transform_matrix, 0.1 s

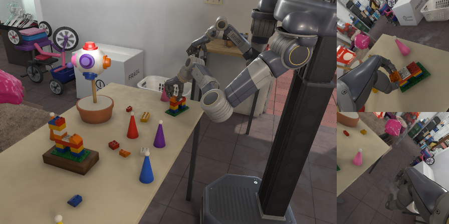R 372 -391 951, 0 0 -100, 98 -18 0, 26, tips 16 19 107, 16 75 108, 6 44 74, -10 40 66, -21 39 60. L 469 -91 836, 1 0 -100, -79 61 -1, 26, tips 15 -23 124, 24 -65 125, 5 -63 125, -10 -44 56, -22 -41 51. Base. Camera 407 1106 1422, 6 -87 -49, -99 -10 5
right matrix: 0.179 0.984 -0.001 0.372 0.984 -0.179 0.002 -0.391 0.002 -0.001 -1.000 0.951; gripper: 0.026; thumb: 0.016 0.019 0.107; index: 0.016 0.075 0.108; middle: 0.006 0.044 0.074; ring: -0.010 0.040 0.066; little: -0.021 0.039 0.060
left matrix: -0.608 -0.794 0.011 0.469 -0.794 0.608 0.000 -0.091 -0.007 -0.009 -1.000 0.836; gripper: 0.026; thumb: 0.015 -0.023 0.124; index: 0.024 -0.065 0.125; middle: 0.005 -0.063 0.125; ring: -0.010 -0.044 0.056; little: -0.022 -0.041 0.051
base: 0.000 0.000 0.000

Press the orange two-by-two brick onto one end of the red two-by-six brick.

right matrix: 0.179 0.984 -0.001 0.372 0.984 -0.179 0.001 -0.391 0.001 -0.001 -1.000 0.950; thumb: 0.016 0.018 0.107; middle: 0.006 0.043 0.073; little: -0.021 0.039 0.059
left matrix: -0.608 -0.794 0.010 0.468 -0.794 0.608 0.001 -0.090 -0.007 -0.007 -1.000 0.829; gripper: 0.012; thumb: 0.015 -0.046 0.118; index: 0.023 -0.056 0.123; middle: 0.005 -0.051 0.120; ring: -0.010 -0.043 0.056
